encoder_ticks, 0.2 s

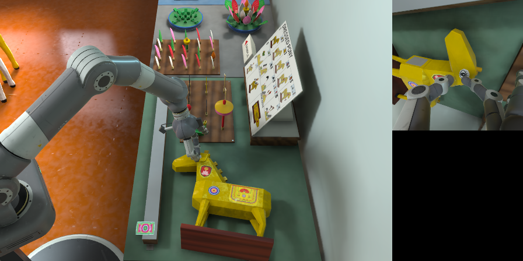R joints -11 58 5 84 -58 56 -25, 689 40 86, 9 -42 -90, 57 76 -30, 16, tips 0 -21 176, 30 125 157, 0 19 178, -30 125 157. Torso joints 792. Base. Camera 279 -698 1266, 31 55 -78, 87 -50 -1
1925,2711,2110,3001,1394,2680,1764,16,0,-21,176,30,125,157,0,19,178,-30,125,157,792,0,0,2048

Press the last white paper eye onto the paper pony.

1923,2716,2108,3003,1392,2673,1772,16,0,-20,176,30,125,157,0,19,178,-30,125,156,792,0,0,2048
